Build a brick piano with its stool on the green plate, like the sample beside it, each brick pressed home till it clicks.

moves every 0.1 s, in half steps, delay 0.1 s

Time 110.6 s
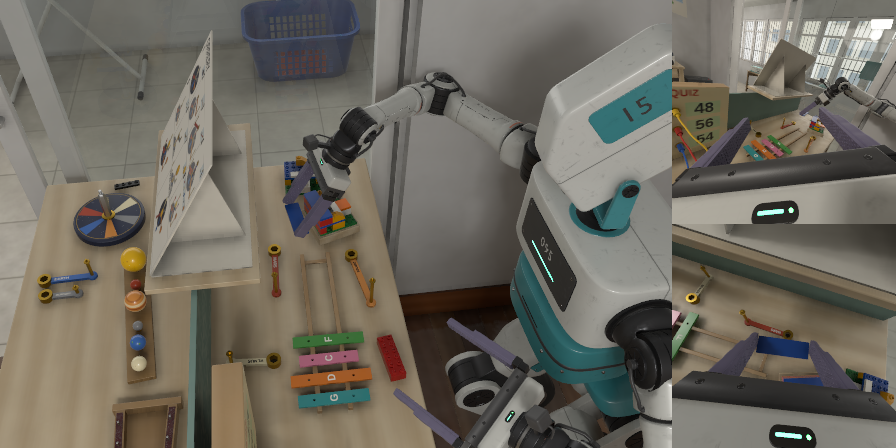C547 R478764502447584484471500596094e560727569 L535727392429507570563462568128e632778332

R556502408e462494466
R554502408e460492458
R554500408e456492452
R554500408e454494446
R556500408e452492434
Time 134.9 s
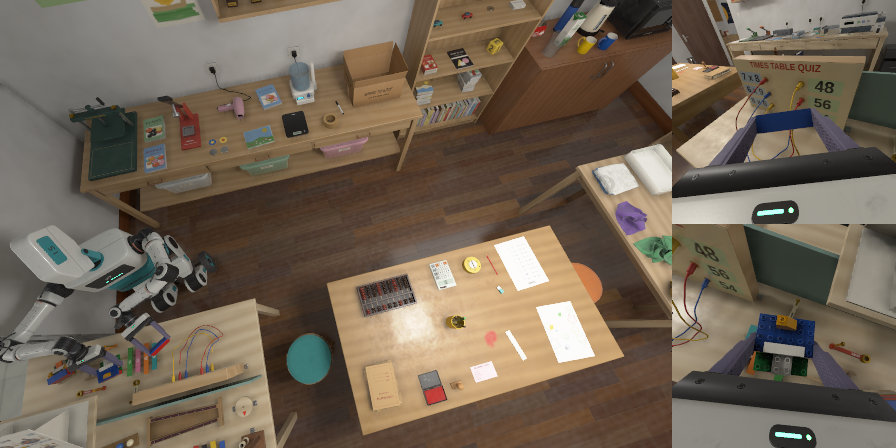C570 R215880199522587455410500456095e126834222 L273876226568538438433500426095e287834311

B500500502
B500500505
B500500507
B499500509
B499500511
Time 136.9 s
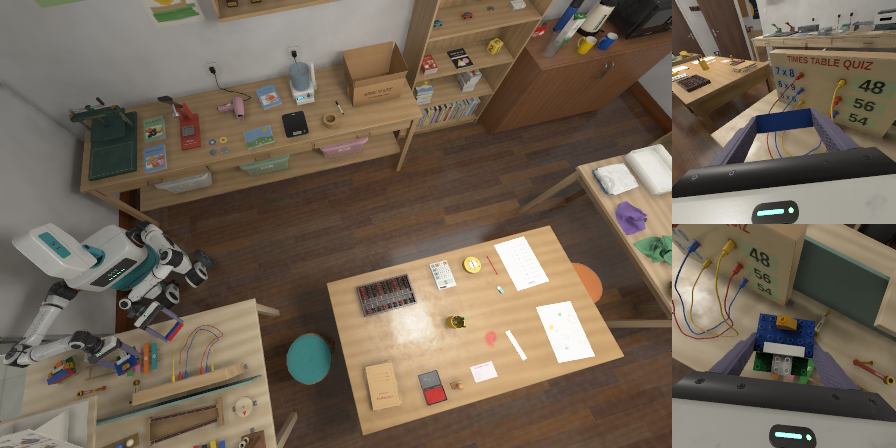C570 R235880208529587459418500443095e144834217 L289876243577538449445500417095e289834329

B499500505
B499500508
B499500510
B499500512
B499500513
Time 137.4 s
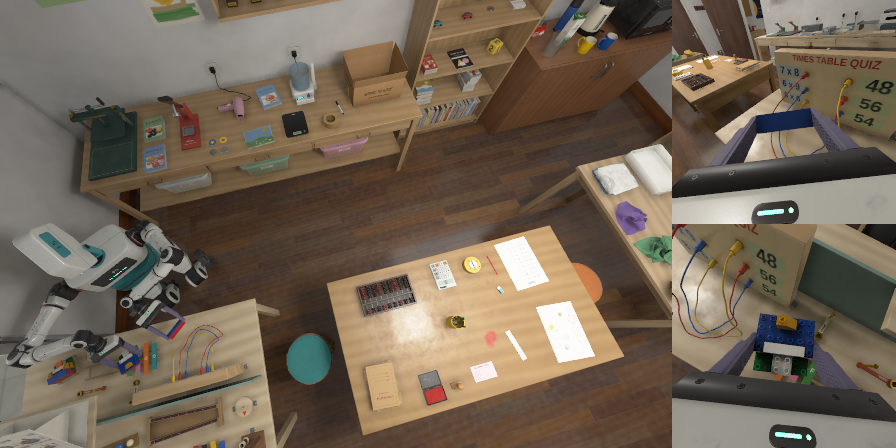C570 R239880210530587460420500440095e147834217 L291876247579538451447500415095e289834333

B498500514
B498500516
B498500517
B499500517
B499500516
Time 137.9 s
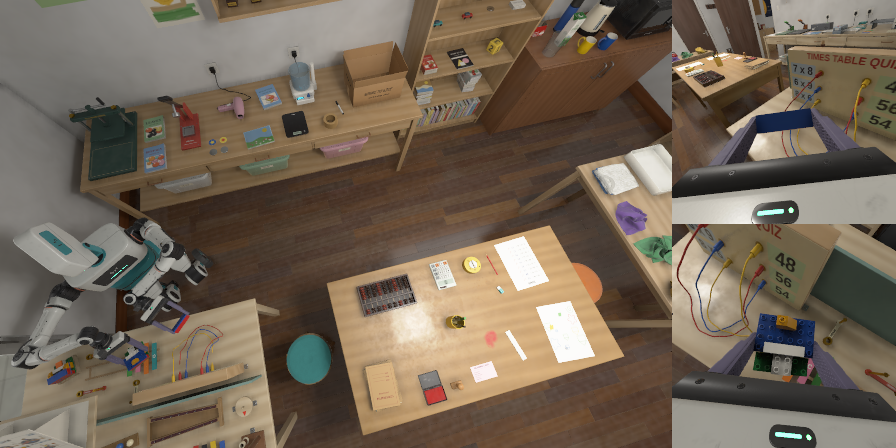C570 R246880214532587462424500435095e154834216 L296876255581538456453500412095e288834341

B499500515
B498500514
B498500512
B499500510
B500500508
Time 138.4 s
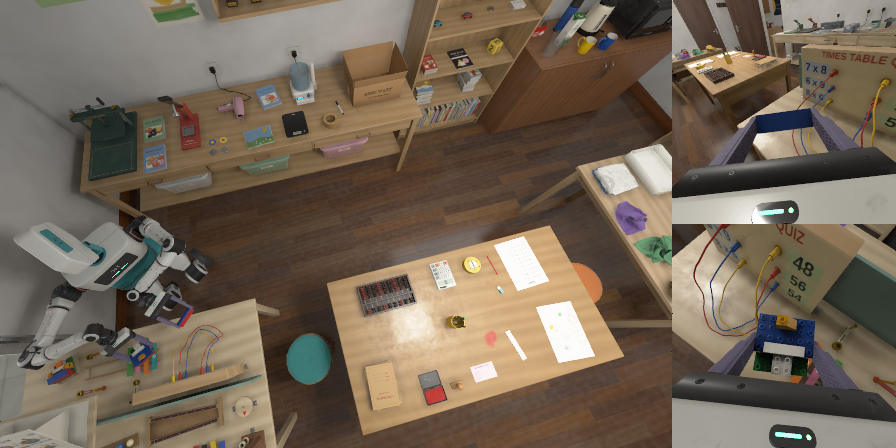C570 R252880219534587463427500432095e160834215 L300876261584538460457500410095e288834347

B500500506
hold
B500500502
B499500503
B499500505
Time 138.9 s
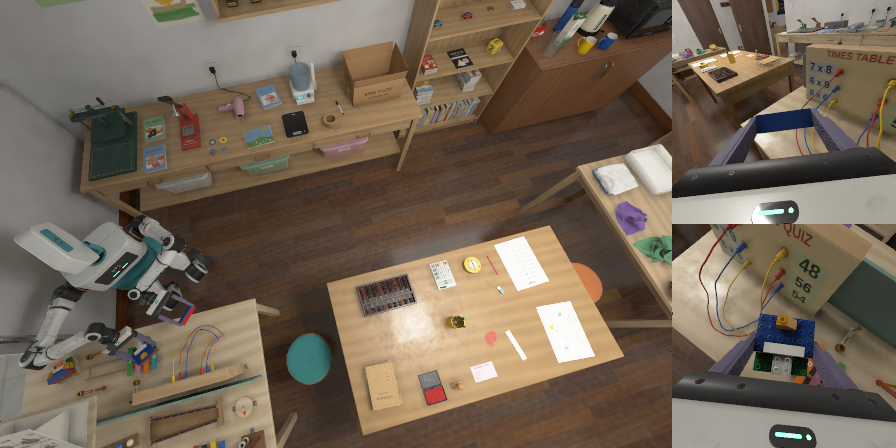C570 R253880220535587464428500431095e162834215 L301876263584538462458500409095e288834348

B499500507
B499500510
B499500513
B499500514
B499500515
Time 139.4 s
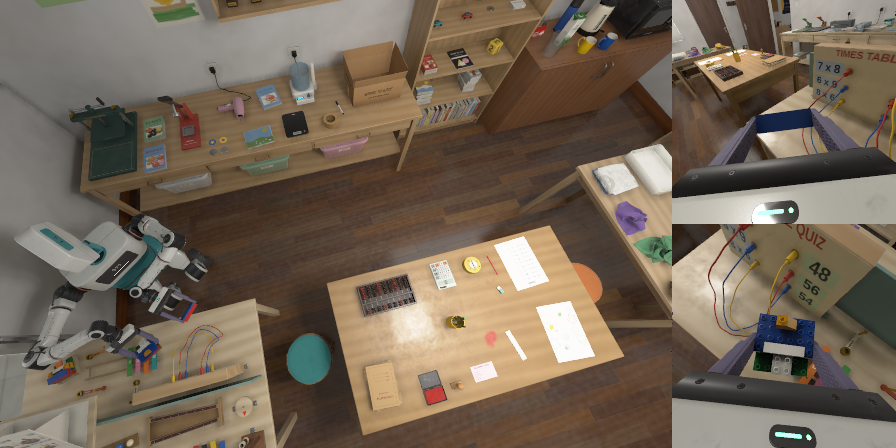C570 R258880223536587465431500428095e167834215 L304876269586538465462500407095e287834353

B498500516
B498500517
B498500516
B499500515
B499500515
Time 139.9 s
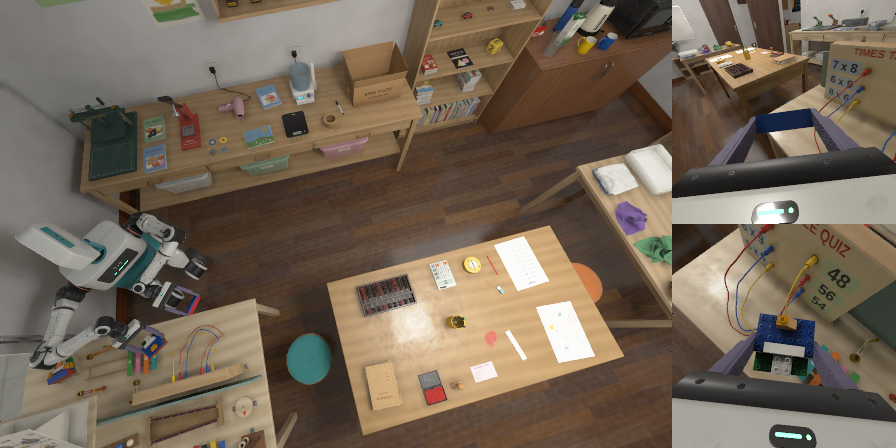C570 R264880229538587468435500424095e174834215 L307876277588538470468500405095e285834361

B499500514
B499500511
B499500509
B499500506
B499500504
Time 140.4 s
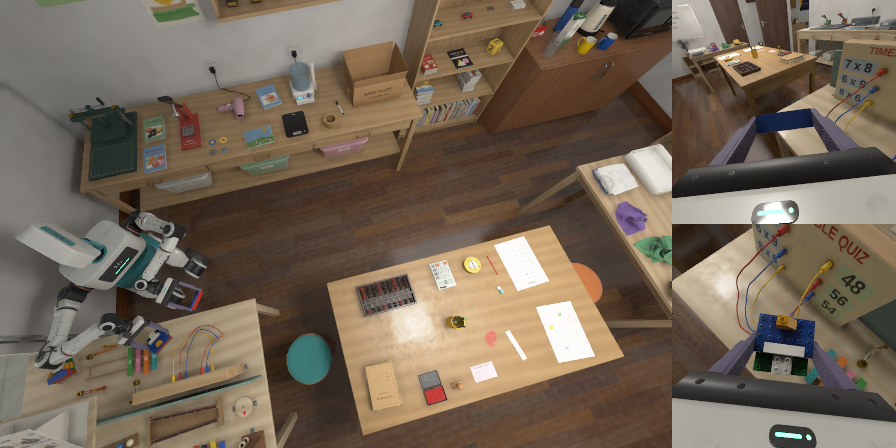C570 R268880233539587469439500421095e178834215 L309876283589538474472500404095e284834365

hold
B500500502
B500500504
B500500507
B499500510
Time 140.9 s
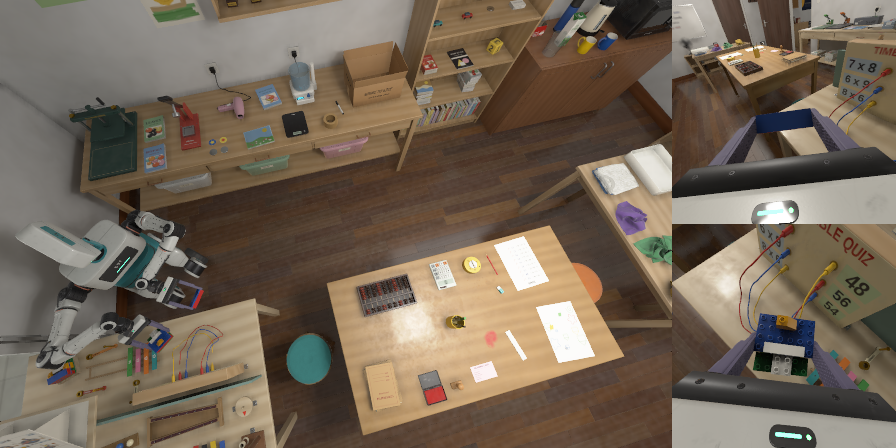C570 R270880235540587470440500420095e180834216 L310876285589538475473500404095e284834367

B499500512
B499500513
B498500515
B498500516
R498498500 B498500516
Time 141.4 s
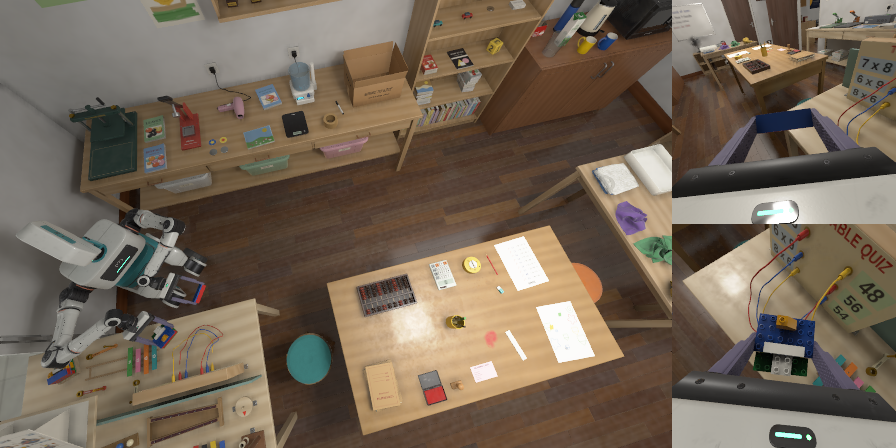C570 R275880240541587472444500417095e186834217 L312876293590538480478500402095e282835373

B499500516
B499499516
B499499515
R500500500 B498500514
B498501512
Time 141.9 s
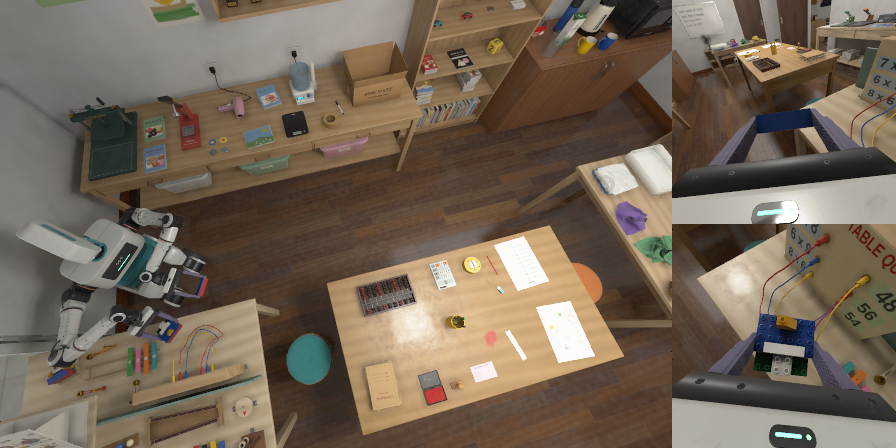C570 R280880246543587474449500414095e192834217 L314876300591538485483500401095e280834378

B499500510
B500500507
B500500504
hold
B500500502
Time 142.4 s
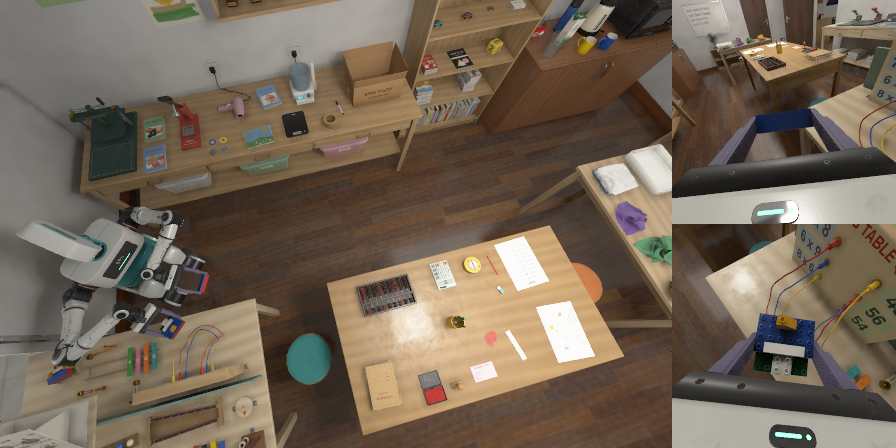C570 R282880249544587476451500413095e196834218 L315876305592538487486500401095e278834382

B500500504
B499500506
B499500508
B499500511
B499500513
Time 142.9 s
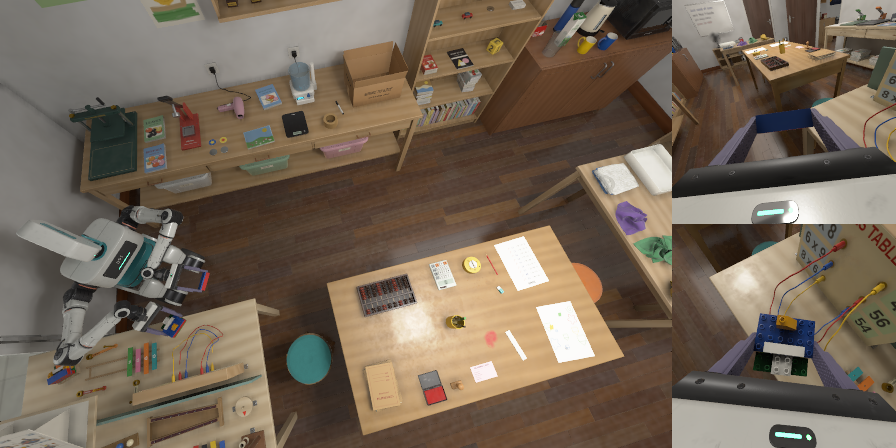C570 R284880252544587477453500412095e199834219 L316876308592538490489500401095e277834385

B498500515
B498500516
B498500516
B499500516
B499500516
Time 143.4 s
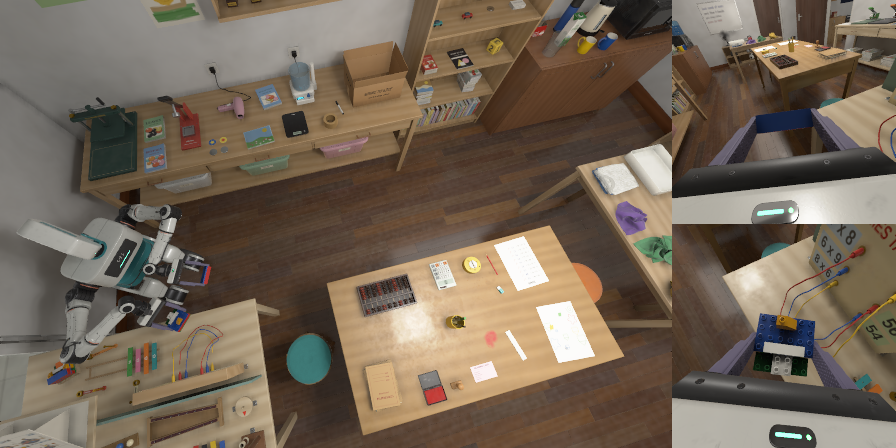C570 R289880260546587479459500409095e205834221 L317876317592538495495500400095e273835392

B499500516
B498500515
B498500513
B499500511
B500500509
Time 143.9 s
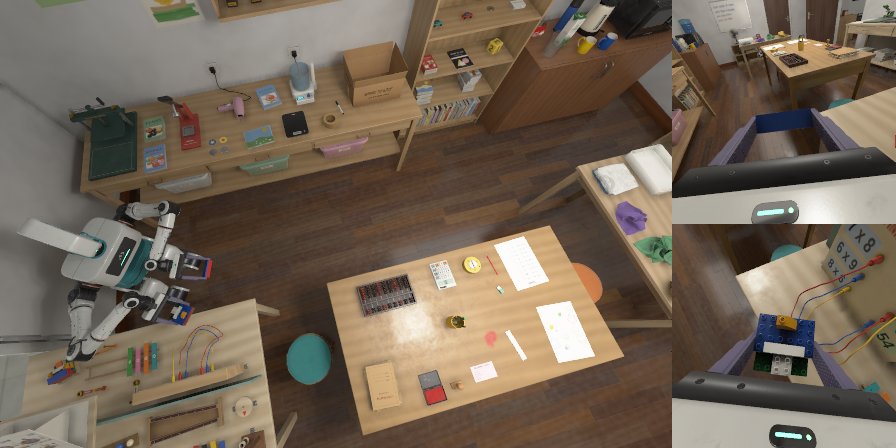C570 R292880266547587482464500407095e211834224 L318876326593538500500500400095e270834397

B500500507
B499500504
hold
B500500502
B500500504
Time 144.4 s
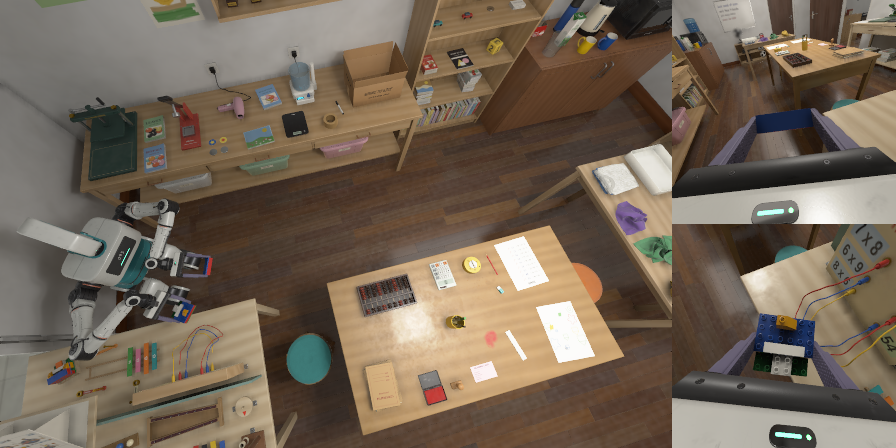C570 R293880268547587483465500406095e213834224 L318876328593538502502500400095e269834399

B499500507
B499500509
B499500511
B499500513
B499500514
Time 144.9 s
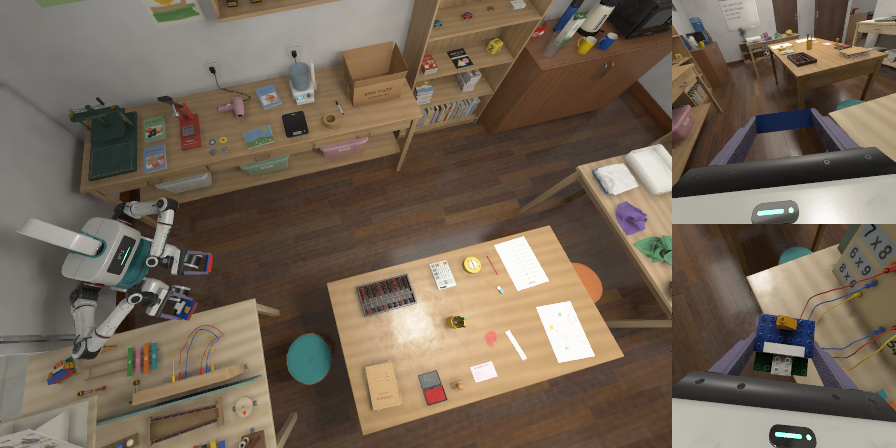C570 R296880273547587484469500405095e217834226 L318876333592538505506500400095e266834403

B498500516
B498500516
B498500517
B499500516
B499500516
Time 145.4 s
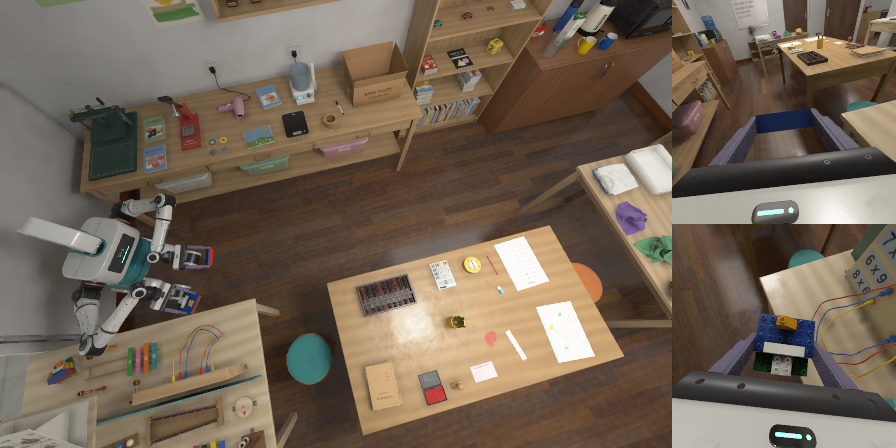C570 R299880281548587487475500403095e223834229 L317876343592538511512500401095e262834409

B499500514
B498500513
B499500511
B499500509
B499500506
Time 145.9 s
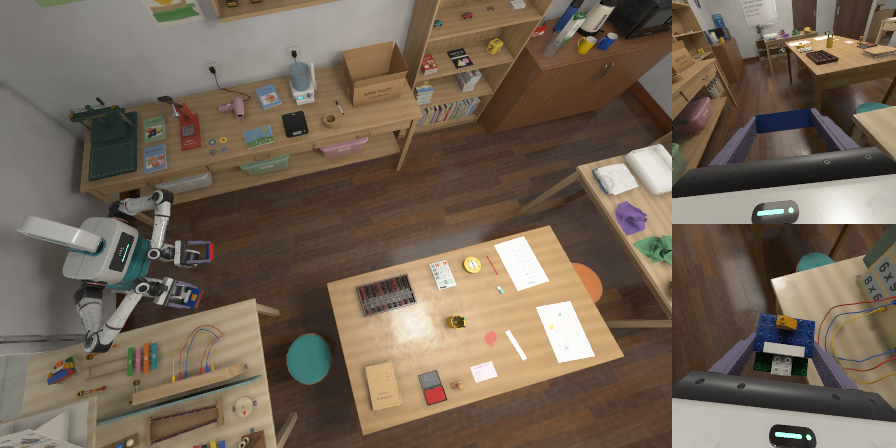C570 R301880287549587490479500402095e228834232 L317876350591538515516500401095e258834413

B500500504
hold
B500500502
B499500504
B499500508
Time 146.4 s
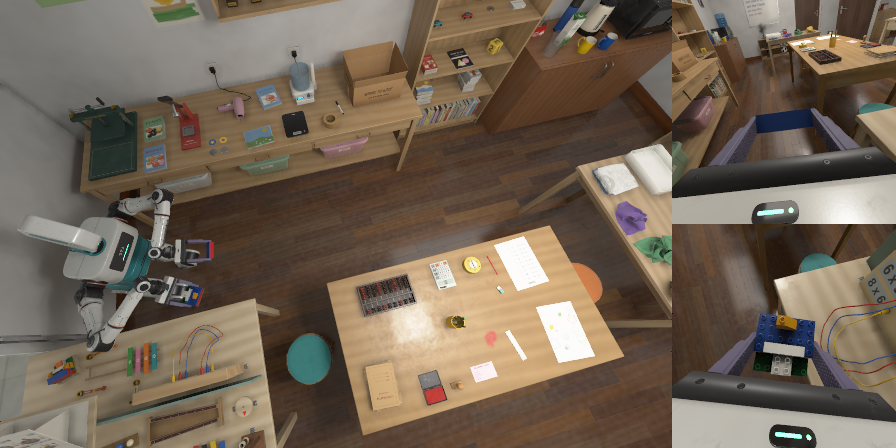C570 R302880288549587490480500402095e229834233 L317876351591538516517500402095e257835414

B499500511
B499500513
B498500516
B498500519
B498500521
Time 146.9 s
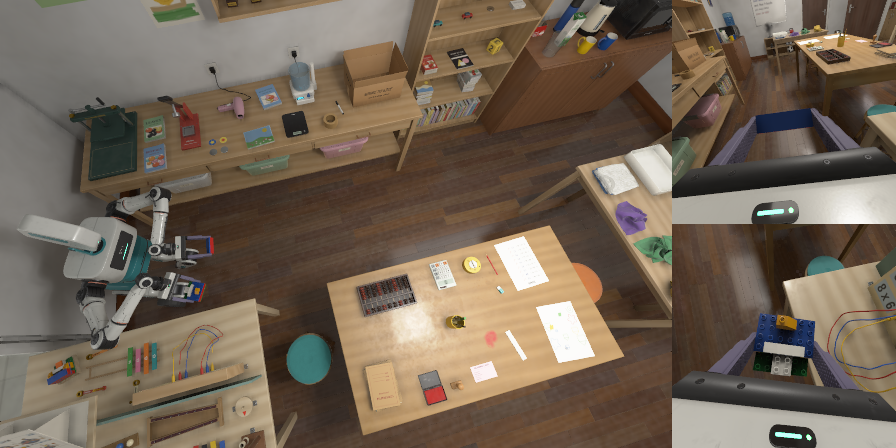C570 R304880296550587493486500401095e235834236 L315876360590538521523500403095e252834419

R500500502 L500500502 B498500522
B498500523
B498499525
B497499527
B497500527
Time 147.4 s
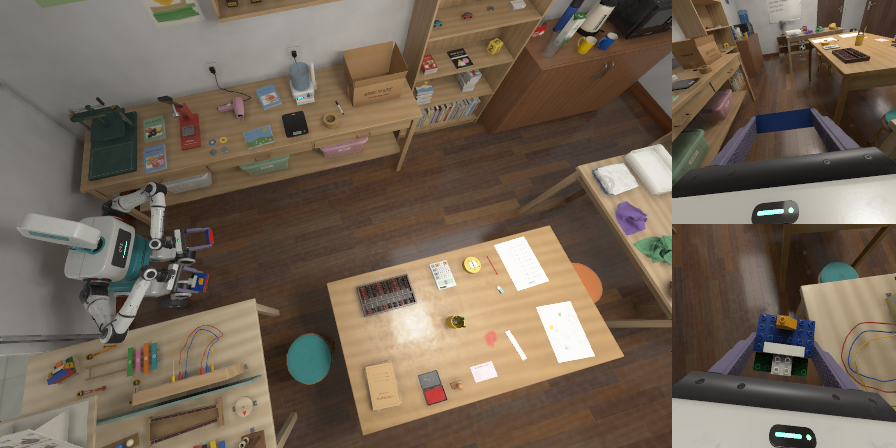C570 R307880309550587498495500400095e244834243 L312876373588538530532500405095e244834427

B497501527
B498500527
B498500527
B497500527
B497500526
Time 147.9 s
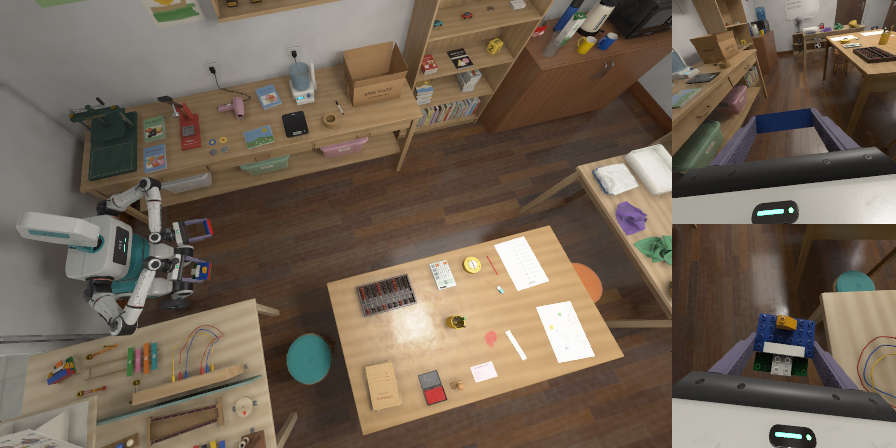C570 R309880324550587503506500400095e252834252 L307876389584538539542500409095e234834434

R500498500 B498500525
B498500523
B498500521
B498500519
R500500498 L500498498 B498500517
